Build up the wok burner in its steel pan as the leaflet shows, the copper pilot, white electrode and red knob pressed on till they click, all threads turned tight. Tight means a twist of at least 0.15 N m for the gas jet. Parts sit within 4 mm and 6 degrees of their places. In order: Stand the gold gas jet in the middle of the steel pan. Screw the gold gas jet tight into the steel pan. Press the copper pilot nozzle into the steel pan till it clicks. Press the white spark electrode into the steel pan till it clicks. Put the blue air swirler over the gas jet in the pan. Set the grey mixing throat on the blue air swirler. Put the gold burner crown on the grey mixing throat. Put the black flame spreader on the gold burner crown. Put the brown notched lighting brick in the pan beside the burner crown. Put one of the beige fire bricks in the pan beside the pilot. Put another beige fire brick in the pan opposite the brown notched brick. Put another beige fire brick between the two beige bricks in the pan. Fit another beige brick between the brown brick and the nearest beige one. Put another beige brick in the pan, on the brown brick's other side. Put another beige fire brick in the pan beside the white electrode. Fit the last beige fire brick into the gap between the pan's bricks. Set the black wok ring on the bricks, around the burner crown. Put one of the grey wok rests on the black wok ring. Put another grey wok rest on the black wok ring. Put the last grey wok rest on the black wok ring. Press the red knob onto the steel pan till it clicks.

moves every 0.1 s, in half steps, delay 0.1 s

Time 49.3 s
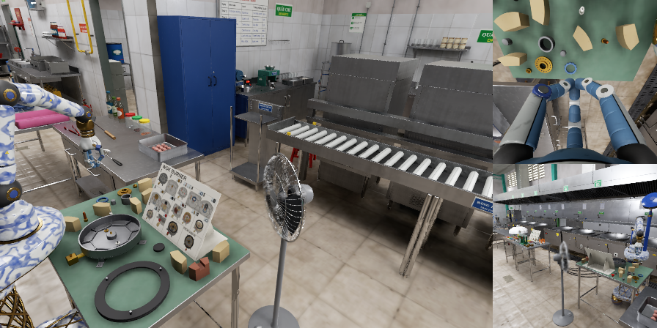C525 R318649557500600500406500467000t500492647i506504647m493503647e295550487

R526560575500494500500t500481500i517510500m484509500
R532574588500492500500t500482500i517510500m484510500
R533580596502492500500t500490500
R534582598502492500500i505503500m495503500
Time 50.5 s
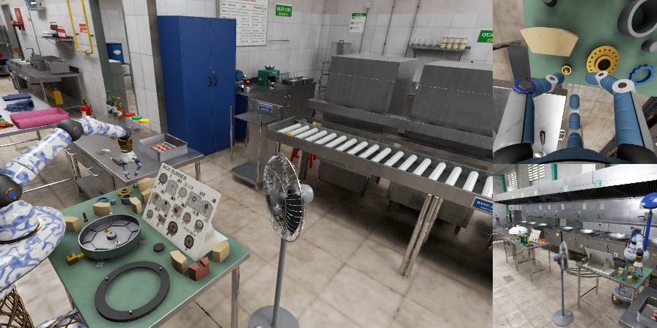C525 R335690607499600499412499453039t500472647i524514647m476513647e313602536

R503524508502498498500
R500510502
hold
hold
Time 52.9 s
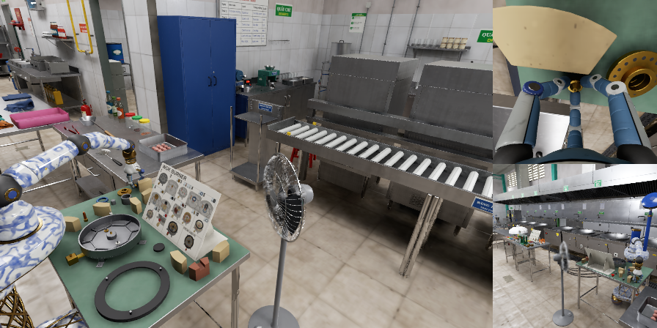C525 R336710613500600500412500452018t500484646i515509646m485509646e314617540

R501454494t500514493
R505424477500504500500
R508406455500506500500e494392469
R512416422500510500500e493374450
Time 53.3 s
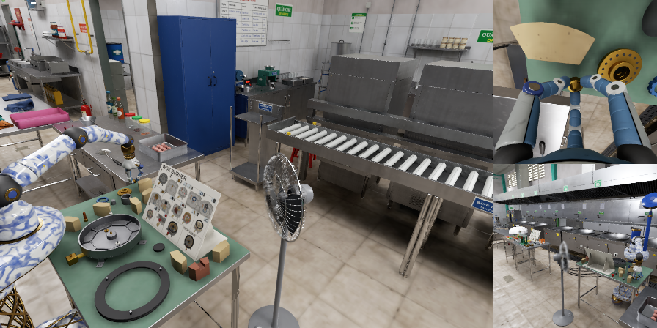C525 R337699610500600500412501453018t500484646i515509646m485509646e314608538

R516444395498514502500e498380440
R520472376498516502500
R521490372498516500500
R521498370498516500500
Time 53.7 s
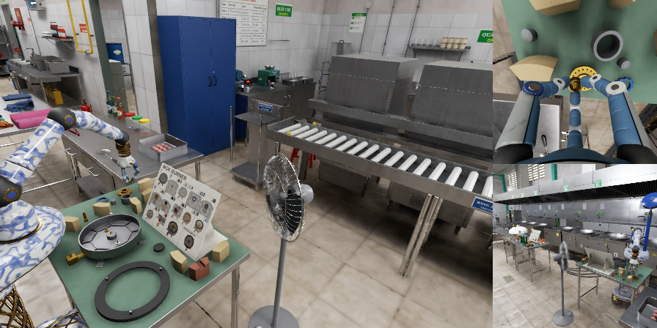C525 R340689588500600501408501462018t500484646i515509646m485509646e313583526

R521498372498516500500
R521500370498516500500i484489490m517488489
R519500370496516501500
R519500370496516501500
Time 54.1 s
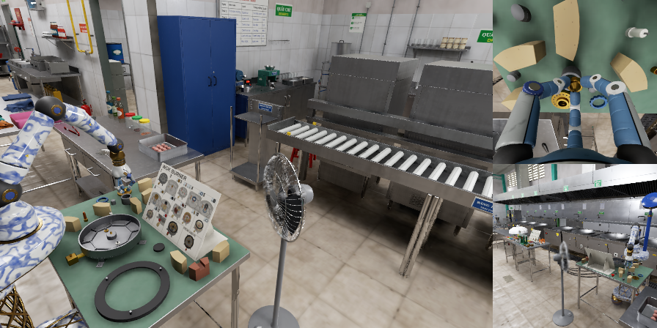C525 R345689561501600502404501473018t500484646i515509646m485509646e314569513

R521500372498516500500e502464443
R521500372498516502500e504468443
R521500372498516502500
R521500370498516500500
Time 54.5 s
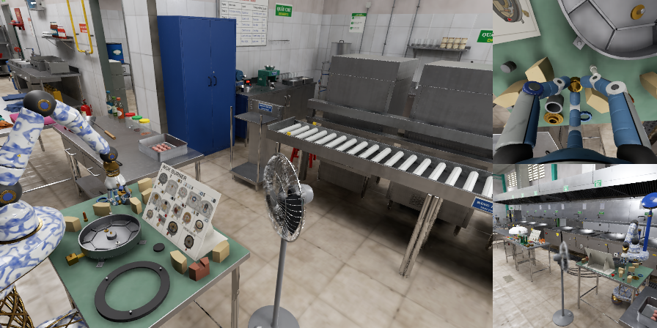C525 R349689534500600501401500484018t500484646i515509646m485509646e315561500

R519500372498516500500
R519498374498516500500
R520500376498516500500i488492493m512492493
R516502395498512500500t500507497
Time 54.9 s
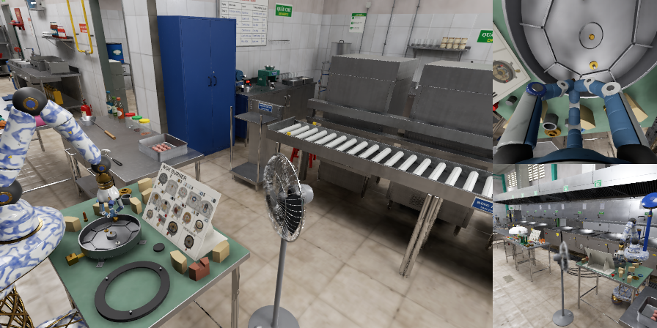C525 R353689508500600501400500496000t500492642i506503641m494502641e318556487

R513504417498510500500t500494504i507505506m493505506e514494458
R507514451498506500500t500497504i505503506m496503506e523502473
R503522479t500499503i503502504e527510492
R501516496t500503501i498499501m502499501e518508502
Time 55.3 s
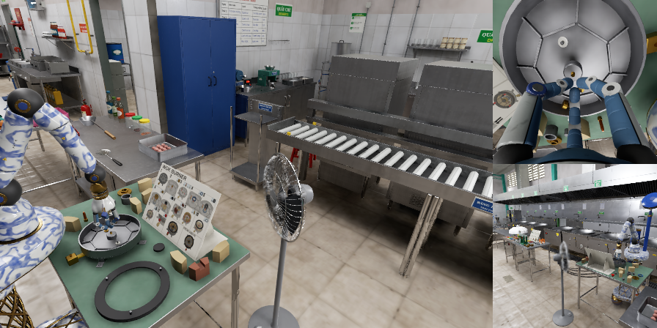C525 R356691493500600501400500502008t500488646i511506646m490505646e321555478

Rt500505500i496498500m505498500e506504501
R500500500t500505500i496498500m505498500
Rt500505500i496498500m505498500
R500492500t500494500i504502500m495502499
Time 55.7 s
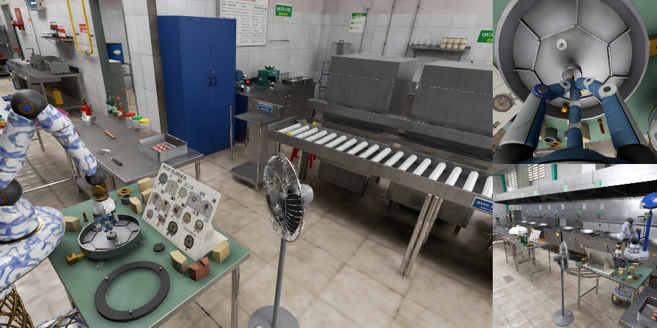C525 R356692493500600501400500502001t500493647i508505647m493505648e323556478

R500478500t500488499i509505499m490505498
R499466504500504500500t500483499i513508499m485508499
R499460510500508500500t500482499i516509500m483509500
R498462516500512500500t500486500i513508501m486508501
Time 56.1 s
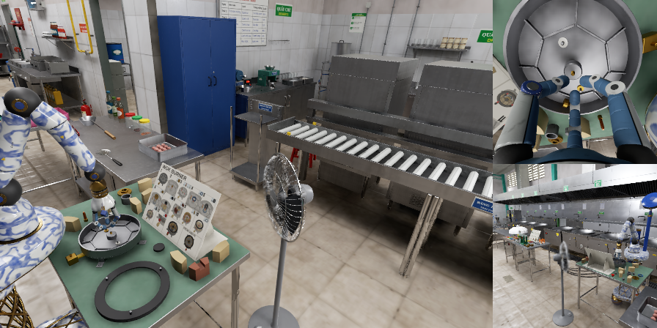C525 R356687493500600501400500504025t500478647i517510646m483510646e320554476

R497468523500516502500
R498476529500520502500
R498486533500522500500i502501500
R497494535500524500500t500499500
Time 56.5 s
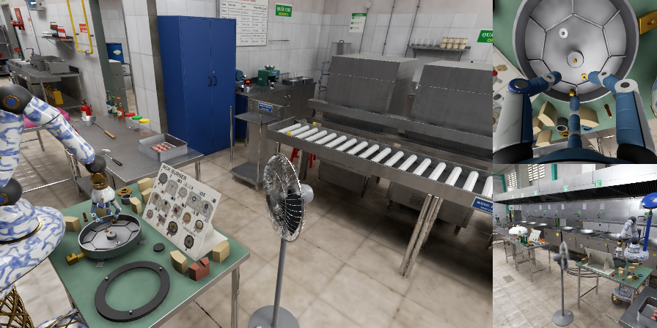C525 R355681498500600500401500516049t500468647i528516647m472516647e314551476

R497498535500524500500
R497500535500524500500
R497500535500524502500
R497500535500524502500
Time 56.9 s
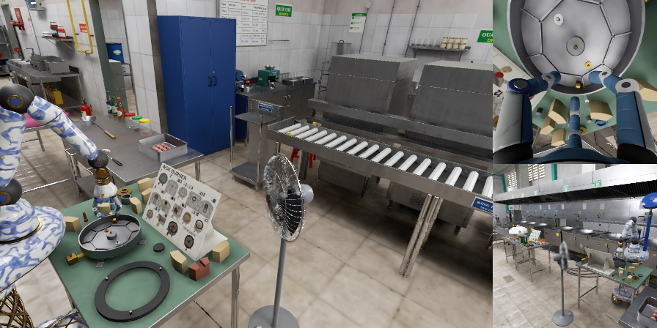C525 R354681505500600500406500533050t500467647i528517647m471516647e313552479

R499500534502524500500
R496502533502524500500
R496504533500524500500
R496510533500524500500
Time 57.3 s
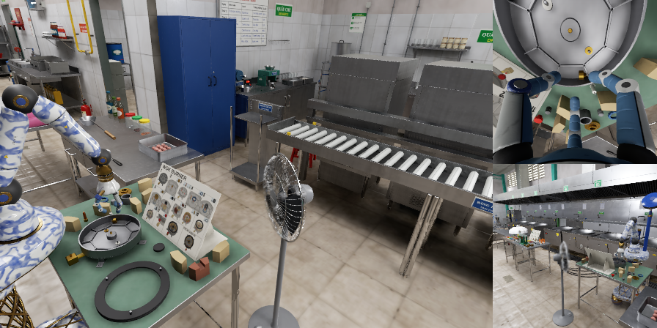C525 R354681513500600500413500549050t500467647i529517647m471516647e313553483

R498518531500522500500
R498526527500518500500
R498536518502512500500
R500540512502508500500
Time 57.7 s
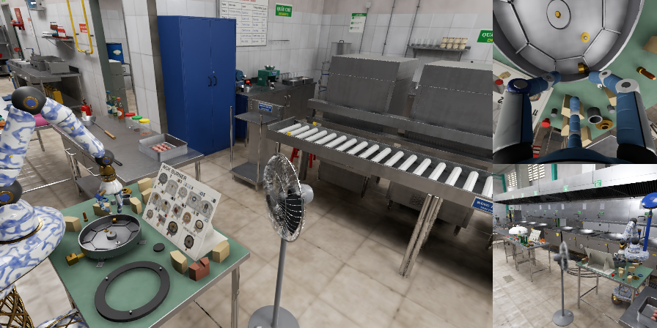C525 R353685519500600499421500562050t500467647i529517647m471516647e315556489

R501538506
R501526504500502500500
R500512500
hold
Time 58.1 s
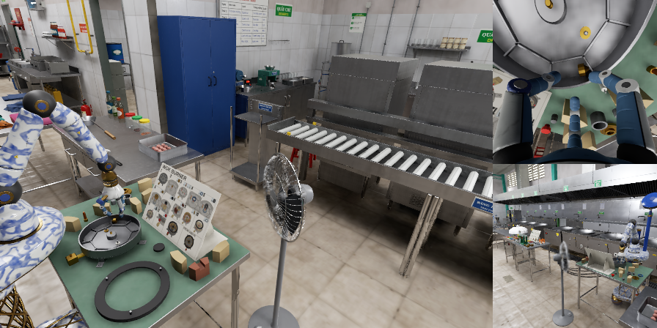C525 R353692520500600500423500564050t500467647i529517647m471516647e320560494

hold
hold
hold
R498512500
R498524500
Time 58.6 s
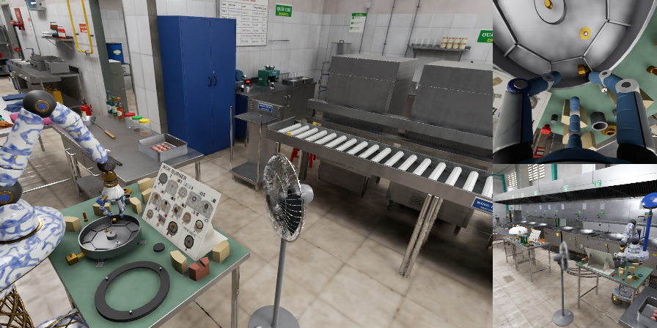C525 R353692520500600500423500564050t500467647i529517647m471516647e320560494

R502528500
R504524499
R506512501
R510502503
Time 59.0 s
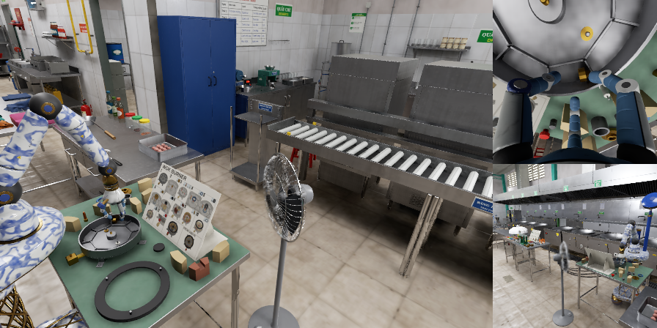C525 R353697520500600500423500564050t500467647i529517647m471516647e323563496

R512498502
R512498500
R514498500
R514498500
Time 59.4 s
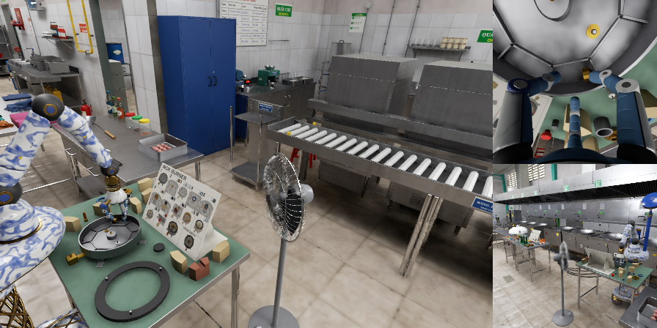C525 R356698520500600500423500564050t500467647i529517647m471516647e324563497

R512498500
R512498502
R514498502
R514500500
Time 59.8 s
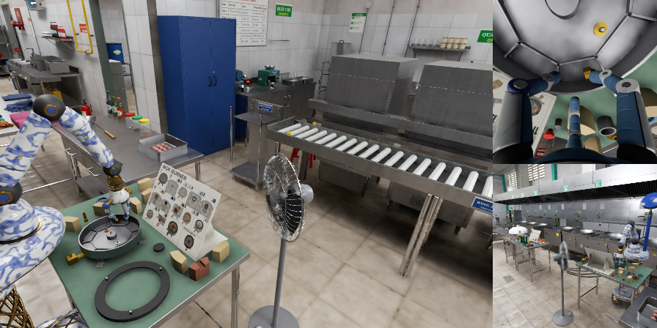C525 R358697521500600500423500564050t500467647i529517647m471516647e326564496

R512498500
R512492500
R510484501
R506476499
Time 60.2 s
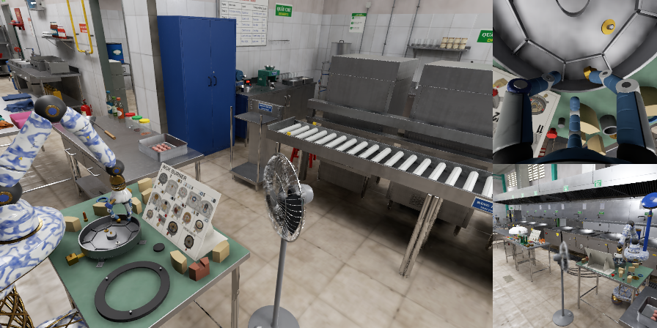C525 R361697521500600500423500564050t500467647i529517647m471516647e327564496

R502472500
R500472500
R500482500
hold
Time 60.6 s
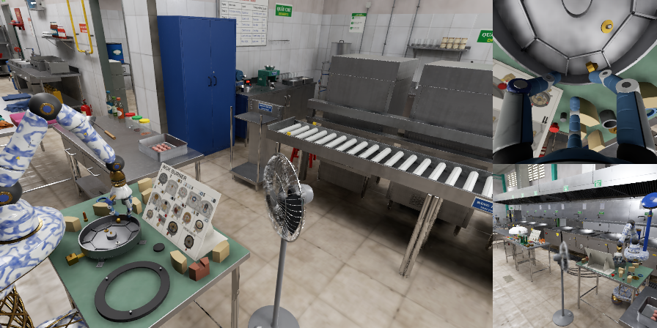C525 R362691521500600500423500564050t500467647i529517647m471516647e324561494

hold
hold
hold
R502502498500512500500
R501504496500522500500e493502511
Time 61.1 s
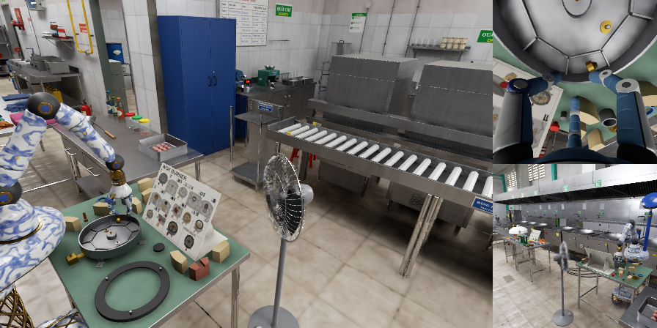C525 R362691521500600500423500564050t500467647i529517647m471516647e324561493

R503504494500530500500
R503504492500534500500
R503506490500536500500
R503510492500532500500
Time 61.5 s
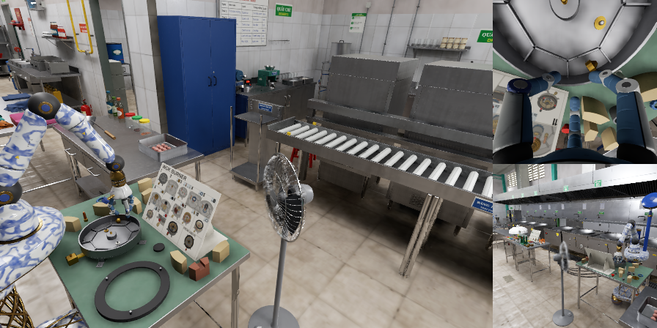C525 R363691520500600500438500578050t500467647i529517647m471516647e323562495

R501520496500522500500
R502528498
R500522500
R500514500
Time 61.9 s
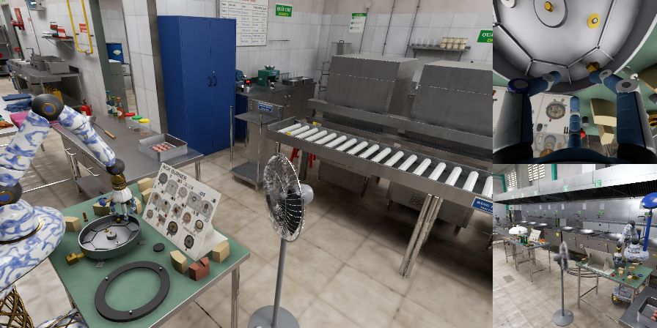C525 R363695518500600500451500587050t500467647i529517647m471516647e325564497

hold
hold
hold
R500502500
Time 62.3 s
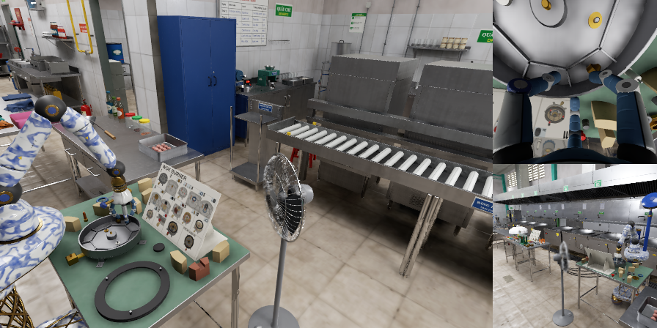C525 R363697518500600500451500587050t500467647i529517647m471516647e326565498

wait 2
R502502500
R504502501
R508502501
R510502501
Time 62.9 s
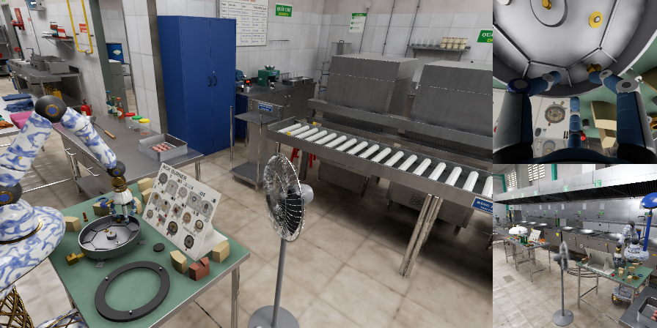C525 R363697518500600500451500587050t500467647i528516646m471516647e326565498

R510502503
R508502503
R508502503
R510500503
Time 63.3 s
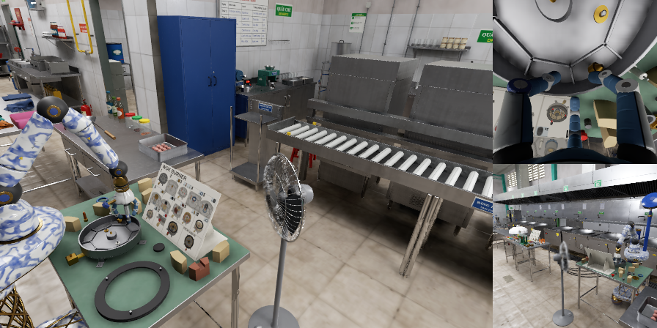C525 R365698519500600500451500587050t500467647i528516646m471516647e327566498

R510498503
R510492503
R506482501
R504474501
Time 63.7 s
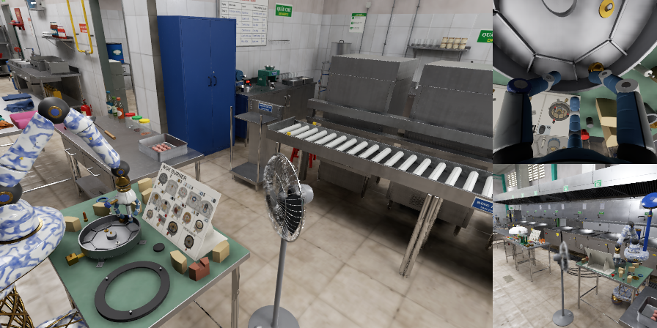C525 R367697519500600500451500587050t500467647i528516647m471516647e328566498

R502472500
R500474500
R500482500
hold
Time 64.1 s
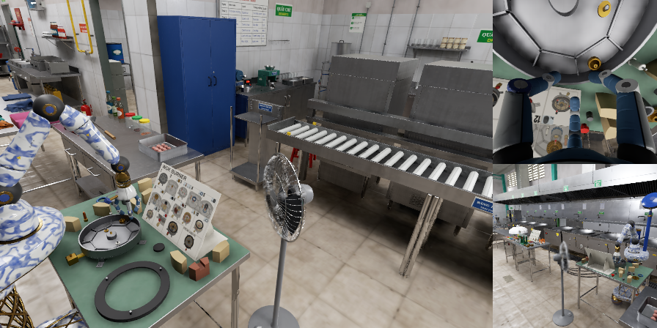C525 R368692520500600500451500587050t500467647i528516647m471516647e325563496

hold
hold
hold
R492500503500490500500t500505500i495497500m505497500
R482502504500476500500
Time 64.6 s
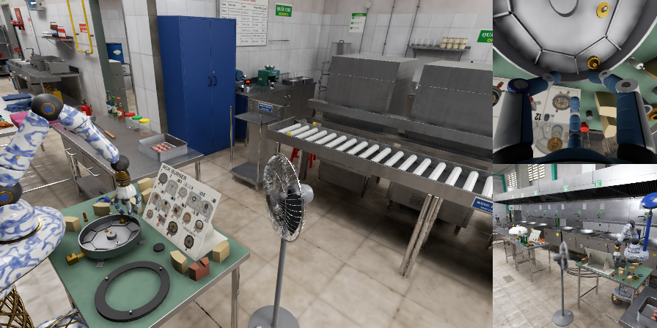C525 R368691520500600500451500587050t500467647i528516647m471516647e325563496

R475502505500466500500t500505500
R471504508500460500500t500503499i496498498m504498498
R469504508500456500500t500508497i490494496m510494496
R469504508500456500500t500501500i500500501m501500500
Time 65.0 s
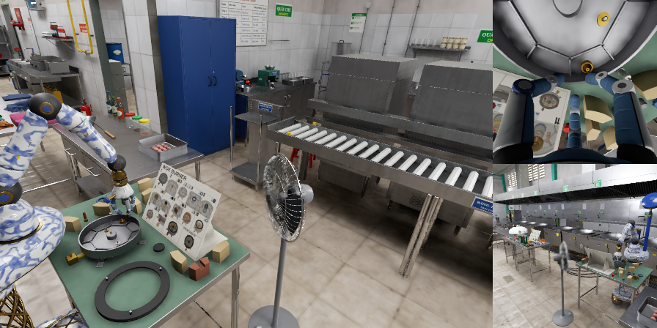C525 R363691521500600500433500574038t500473646i523513646m477513646e324562495

R473502506500464500500
R483502506500474500500i504502502m496503502
R490500503500486500500i502501500
R496500501
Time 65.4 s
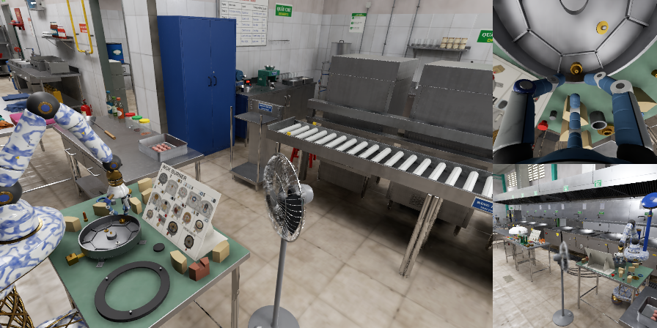C525 R358692522500600500416500554035t500474646i522513647m478513646e323561494

Rm499500500
hold
hold
R500522498
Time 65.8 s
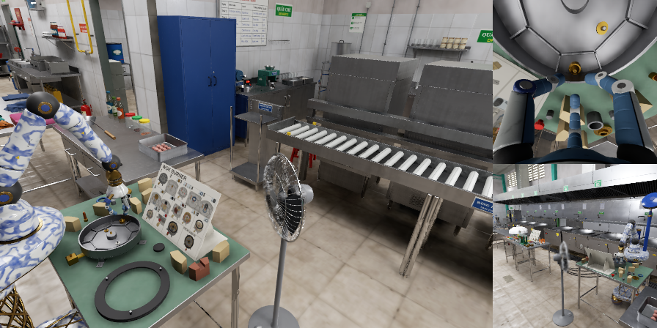C525 R357692522500600500415500552037t500474646i523513646m477513646e322561494

R500544498
R500550500
R500542500t500502500i498499500m502499500
R498526500t500508500i493496500m507496500
